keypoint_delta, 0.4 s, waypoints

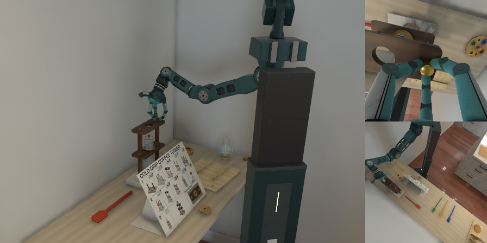R -115 765 2081, 0 100 -1, 71 0 70, 18, tips 0 -15 151, 15 9 152, -16 9 152. Base. Camera 1094, 1 35 94, 100 -3 0

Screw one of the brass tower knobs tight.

R501498500486499517513499487t500528482i466481472m535479471 B500500500
